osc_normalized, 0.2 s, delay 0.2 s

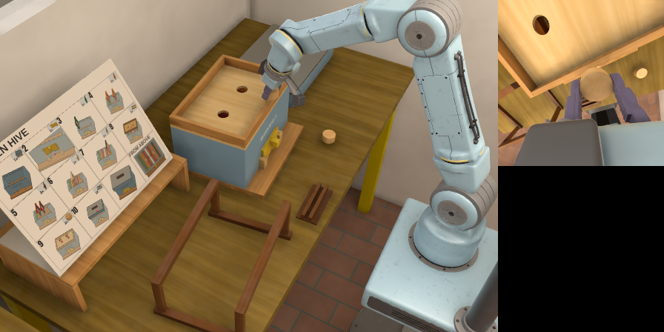R 589 -62 260, 32 -6 -94, -18 -98 0, 38. Camera 94 917 1125, 34 -61 -72, -87 -49 0

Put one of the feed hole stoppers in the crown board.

[0.234, 0.125, -0.036, 0.003, -0.007, 0.072, 0.00]
